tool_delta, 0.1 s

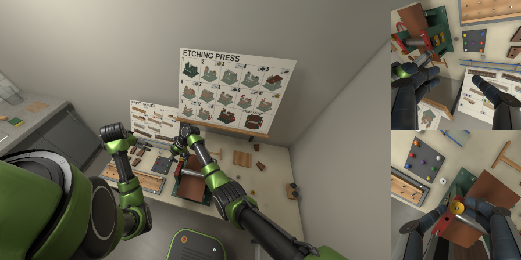R -89 777 421, 0 100 0, 92 0 39, 33, tips 0 -26 146, 12 25 147, -12 25 146. L -275 659 435, 47 86 20, -82 33 47, 60, tips 0 39 145, 12 -38 146, -12 -37 146. Base. Camera 1833, 0 77 64, 100 0 0

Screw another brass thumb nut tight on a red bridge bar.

R500500502500500486499t500500500i500500500m500500500 L500500500500500500501t500500500i500500500m500500500
